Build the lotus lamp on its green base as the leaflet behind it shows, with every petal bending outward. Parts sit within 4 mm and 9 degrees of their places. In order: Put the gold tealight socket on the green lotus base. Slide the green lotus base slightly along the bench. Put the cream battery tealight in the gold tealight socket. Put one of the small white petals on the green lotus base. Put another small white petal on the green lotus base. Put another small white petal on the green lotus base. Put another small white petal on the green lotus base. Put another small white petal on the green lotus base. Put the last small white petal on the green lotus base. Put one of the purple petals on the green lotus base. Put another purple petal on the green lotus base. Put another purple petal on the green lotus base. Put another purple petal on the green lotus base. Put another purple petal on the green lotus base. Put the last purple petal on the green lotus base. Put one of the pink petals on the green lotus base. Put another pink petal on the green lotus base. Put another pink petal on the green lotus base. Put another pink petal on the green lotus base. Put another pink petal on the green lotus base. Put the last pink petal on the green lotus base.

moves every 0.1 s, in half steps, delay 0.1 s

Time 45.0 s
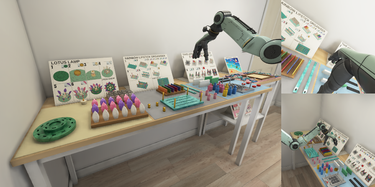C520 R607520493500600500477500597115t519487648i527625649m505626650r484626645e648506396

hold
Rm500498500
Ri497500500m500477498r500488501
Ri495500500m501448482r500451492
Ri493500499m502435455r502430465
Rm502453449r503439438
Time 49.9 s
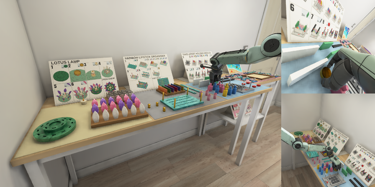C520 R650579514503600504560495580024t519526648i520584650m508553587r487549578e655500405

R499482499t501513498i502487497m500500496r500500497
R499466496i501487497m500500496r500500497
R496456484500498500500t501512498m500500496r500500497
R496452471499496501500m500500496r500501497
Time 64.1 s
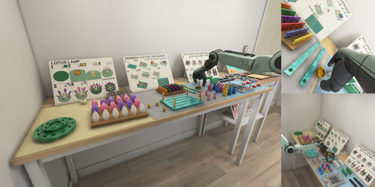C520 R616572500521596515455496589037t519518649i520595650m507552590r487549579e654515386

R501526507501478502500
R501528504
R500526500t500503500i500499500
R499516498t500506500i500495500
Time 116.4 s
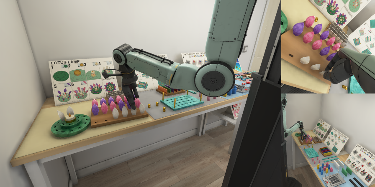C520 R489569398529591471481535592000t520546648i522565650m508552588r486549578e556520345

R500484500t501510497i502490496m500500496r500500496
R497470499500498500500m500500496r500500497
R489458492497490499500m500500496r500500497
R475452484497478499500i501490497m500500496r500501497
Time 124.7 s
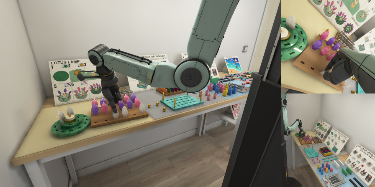C520 R468569390529591471482535592000t520545649i522566651m508552589r486549579e540518350

Rt500502499i500496498
Rt500506498i501493497m500500497r500500498
Rt501510496i502491496m500500496r500500496
R500498500t501512496i501494497
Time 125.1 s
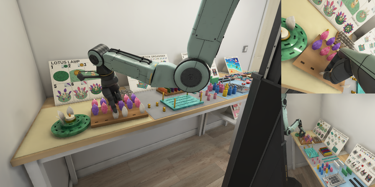C520 R468569390529591471482535592000t519543649i522562650m508552588r486549578e540518350

R500486500i501495497m500500496r500500497
R500472500500498500500t502511497i501496498m500500496r500500497
R494464497500488500500i501496498m500500496r500500497
R486462492500472500500i501496498m500500496r500501497
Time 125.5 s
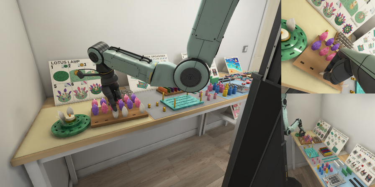C520 R467564390530591472480535592000t519543649i523561650m508553583r486549574e540518351

R475466484500450500500i500496497m500500496r500501497
R464474476499432498500
R459482475500424500500t501512496m500501497r500501497
R459486475498420501500t501509497i501492497r500501497
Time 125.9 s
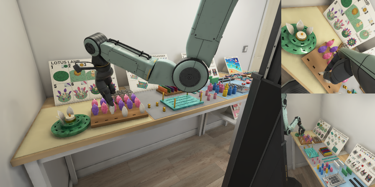C520 R461558387539591487444535575000t520546648i522565650m508553578r486550570e538518350

R463490474498420501500
R464492476499422503500
R466492475499422503500
R465494473498422501500
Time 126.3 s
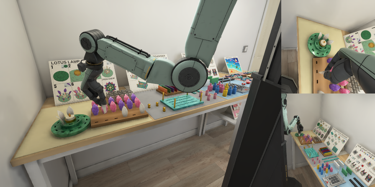C520 R453555382539591512411535528000t519547648i522565650m508554577r486551568e537517350

R465496473498420501500
R466496475498420501500
R467498477498422501500
R468498479498422501500
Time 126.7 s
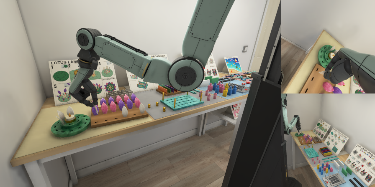C520 R444554378525591533411535471000t519547648i522565650m508554577r486551568e533516351

R469498480498420501500
R469500480497420499500
R469502480497422499500
R467502481497422499500
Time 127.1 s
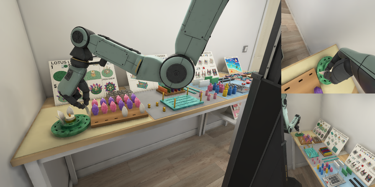C520 R436554373502591541445535424000t519547648i522565650m508554577r486551568e526514353

R467504481497420499500
R468506483497422499500
R471510484498426501500
R472514486498432501500
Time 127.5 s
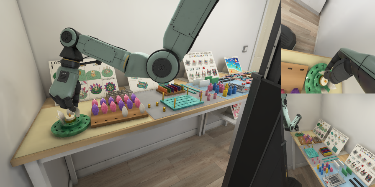C520 R428555369478592534499534406000t519547648i522565650m508554577r486551568e515510356

R481520490497452499500
R491522496499474498500
R497514499500490500500
R500502500
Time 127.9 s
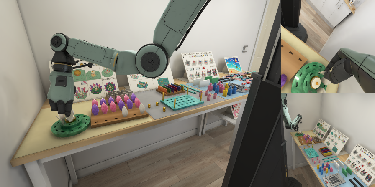C520 R424560367469592524528533410000t519547648i522565650m508554577r486551568e510507357

hold
R500500500
hold
R500504500501500502500
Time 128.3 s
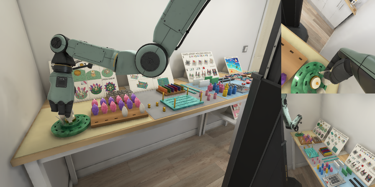C520 R424560367469592524528533410000t519547648i522565650m508554577r486551568e510507357

R502506499505498504500
R502508499505498504500
R502506499505498504500
R500508500
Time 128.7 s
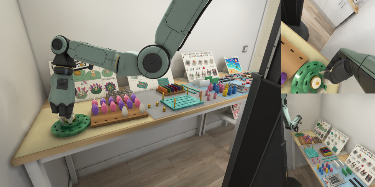C520 R424561367466590527528537411000t519547648i522565650m508554577r486551568e513508356

R500510500t501507498i502490497m500501499r500501500
R500510500
R500510500
R500512500
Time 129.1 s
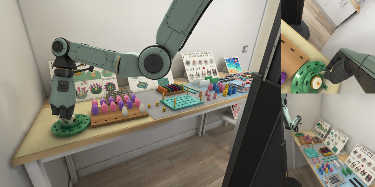C520 R424563367465590527528537412000t519546648i523564650m508555576r486551568e513508355

R500514500
R498494501
hold
hold
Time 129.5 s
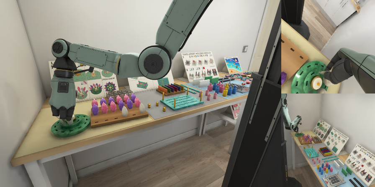C520 R424563367466590527528537412000t519546648i523564650m508555576r486551568e513508355

hold
hold
hold
R500502500
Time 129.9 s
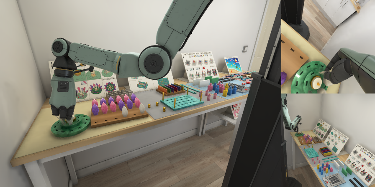C520 R424563367466590527528537412000t519546648i523564650m508555576r486551568e513508355

R502504499
R502508499
R500508500
R500506500
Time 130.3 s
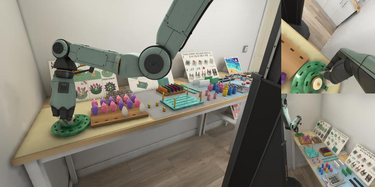C520 R424564367466590527528537412000t519546648i523564650m508555576r486551568e513509355

hold
Rt502508497
hold
hold
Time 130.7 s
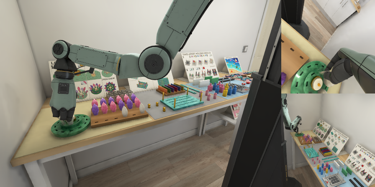C520 R424565367466590527528537412000t520546648i523564650m508555576r486551568e513509355

Rt501504499i501496498
Rt499500500i500501500
hold
Rt500499500i500501500
hold
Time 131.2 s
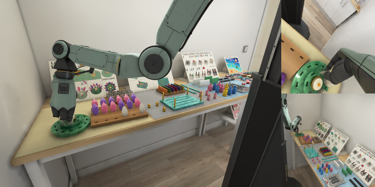C520 R424565367466590527528537412000t519545648i523566651m508555576r486551568e513509355

Rt501498500i500501500
Rt500495500i499505500m500500501r500500501
Rt500494500i499507500m500501504r500498505
Rt500496501m500498508r500499506
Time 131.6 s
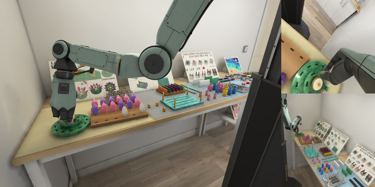C520 R424565367466590527528537412001t520542648i522569650m508555576r486551568e513509355

Rt500499500i499503500m500498510r500499506
R504494498r500499506
R509480495t500501500m500500503r500499505
R514470492500506500500m500500503r500499504
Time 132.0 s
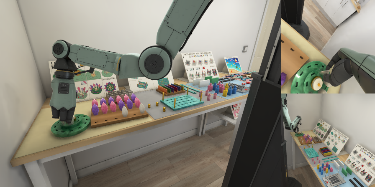C520 R424563366466590527528537412004t519540648i521573650m508553587r486549576e514509355

R519466494502516499500
R526470502501534497500
R534478511501558497500m500500501r500500501
R538486520500574496500
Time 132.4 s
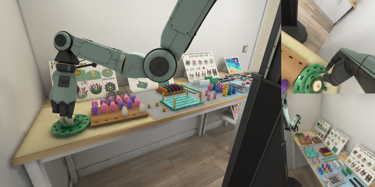C520 R430557366473590534510538408004t519540649i521573650m508553589r486549579e520512354

R538492525500580496500
R537496530500582496500
R537498530498584496500
R537498530498584496500
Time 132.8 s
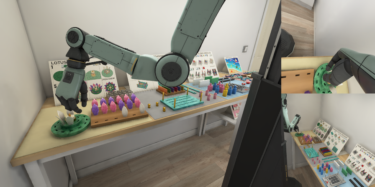C520 R440555373500591542455538419004t519540649i521573650m508552589r486549580e529515352

R537498530498582496500
R536498533498582496500
R539502534496582497500
R539502534497582499500
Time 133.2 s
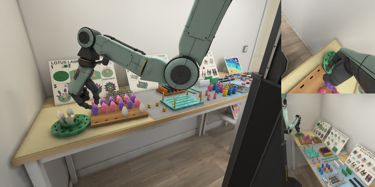C520 R449554379527591530416538461004t519540649i521573650m508552589r486549580e535517352

R540502535497582499500
R540502535497582499500
R541504534497582499500
R542504536497582499500
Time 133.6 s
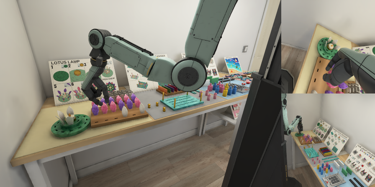C520 R459555386539592505409538519004t519540649i521573650m508552589r486549580e541518351

R544506535498582501500
R546508534498582501500
R545508532496582502500
R546510530499580503500
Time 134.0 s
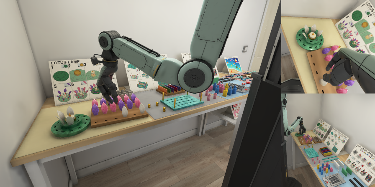C520 R469557393532592478438538569004t519540649i521573650m508552589r486549580e546519350

R545516528499576503500
R539522517498560501500
R526524506500538500500
R512520498502518499500
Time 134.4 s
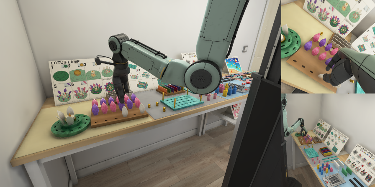C520 R477560397514592464479538590004t519540649i521573650m508552589r486549580e551519348

hold
hold
hold
hold
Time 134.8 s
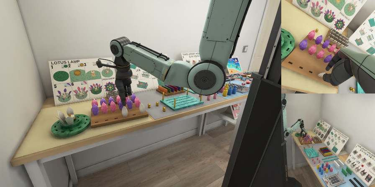C520 R478562397513592464484538591004t519540649i521573650m508552589r486549580e551519348

R503514496
R504526491
R502528487
R503524489t500502500i500498500
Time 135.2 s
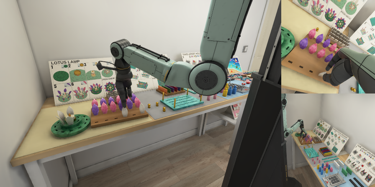C520 R478566395513592464484538591004t519540649i521573650m508552589r486549580e553520347

R503514494t500505500i500495500
Rt500505500
R500500500t500505500i501494500
Rt500505500i501494500
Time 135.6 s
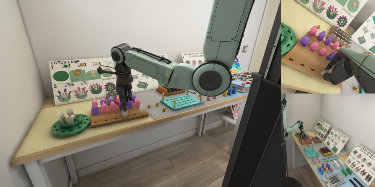C520 R479569394513592464484538591000t520544649i522569650m508552589r486549580e554520346

Rt500505500i501494500
Rt500501499i500497499
Rt501505498i501494498m500500499r500500499
Rt501509496i501491496m500500496r500500496
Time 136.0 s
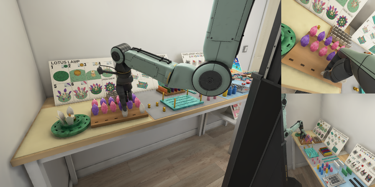C520 R479568394513592464484538591000t519545649i522564651m508552589r486549580e554520346

Rt501513496i501493497
R500498500i501495497m500500496r500500496
R500486500t502512496m500500496r500500497
R498472501t502513496m500500496r500500497
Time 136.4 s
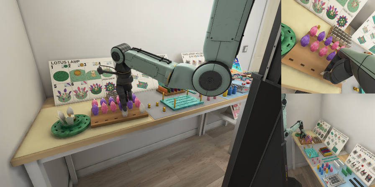C520 R479568394513592464484538591000t519546649i522564651m508553585r486549575e554520346

R491464500497504499500t502510497i502491497m500500496r500501497
R479462500497508499500t502508497m500500496r500501497
R455468497495518498500
R429476495493530499500i501490496m500500497r500501497
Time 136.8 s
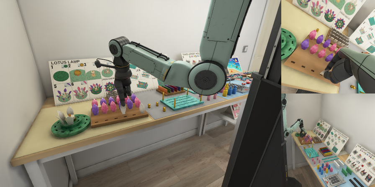C520 R475560394511592462488539591000t520547648i523565651m508553579r486550571e547519350

R409486495492538502500
R394494494493544504500t502510497m500501498r500501497
R391502491498548508500
R394506489500550509500
